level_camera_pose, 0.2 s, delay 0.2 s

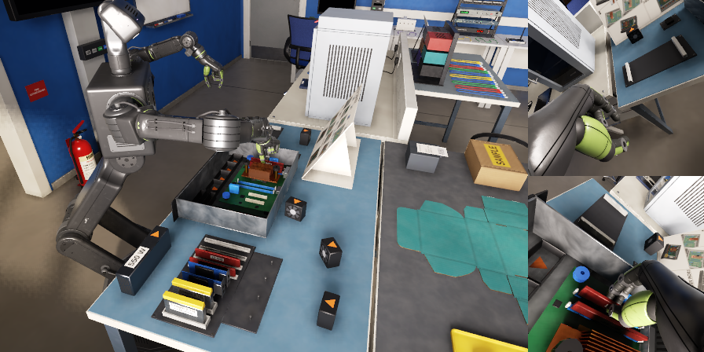R 20 694 1152, 1 100 3, 34 -3 94, 1, tips 14 40 125, 24 55 125, 6 56 125, -10 42 56, -22 42 51. L -216 552 1580, 0 100 0, -100 0 5, 15, tips 15 -26 124, 15 -68 125, 6 -43 74, -10 -40 66, -21 -39 59. Base. Camera 745, 2 56 83, 100 -3 0
R505674538501600503534497594001t500500500i500500500m500500500r500500500l500500500 L446638645500600500400500505015t500500500i500500500m500500500r500500500l500500500 B500500500

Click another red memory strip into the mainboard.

R505675538497599488530513595000t508544473i495478488m498479486r500501500 L446638645500600500400500505014t500501500m500500499l501500499
